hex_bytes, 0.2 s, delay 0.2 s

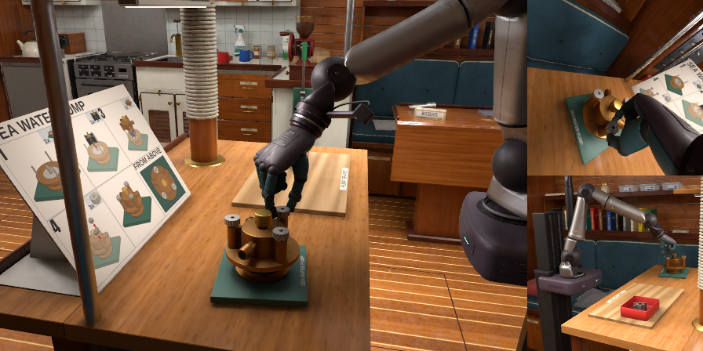R 34 321 683, 0 100 -1, -82 -1 -57, 10, tips 13 29 124, 15 65 125, 7 45 63, -10 43 56, -22 42 51. Base. Camera 432, 0 36 93, 100 -1 0

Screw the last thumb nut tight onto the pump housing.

800800800800800800CCF80D7E68017FE81D8018017EC8548027FA82F8047F084A800800800
